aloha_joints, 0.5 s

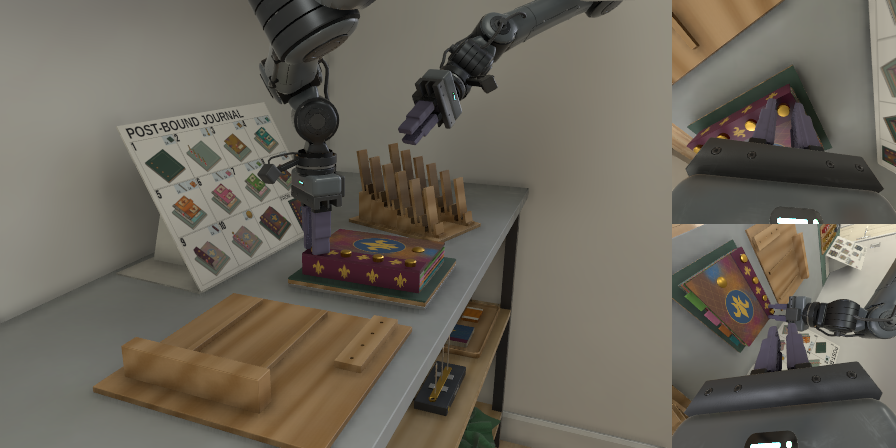R joints 5 75 -44 131 -22 0 133, 337 -145 1061, 30 79 -54, 16 52 84, 13. L joints 59 8 -89 69 -75 -27 18, 446 11 891, 0 0 -100, 77 -64 0, 24. Torso joints 662. Base. Camera 23 872 1220, 39 -87 -29, -91 -41 -1
[1.033, 0.142, -1.557, 1.208, -1.301, -0.469, 0.306, 0.25, 0.088, 1.305, -0.765, 2.279, -0.378, 0.006, 2.317, 0.14, 0.662, 0.000, 0.000, 0.000]

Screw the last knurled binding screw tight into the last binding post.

[1.011, 0.144, -1.519, 1.203, -1.320, -0.500, 1.452, 0.25, 0.087, 1.305, -0.766, 2.279, -0.377, 0.006, 2.317, 0.14, 0.661, 0.000, 0.000, 0.000]
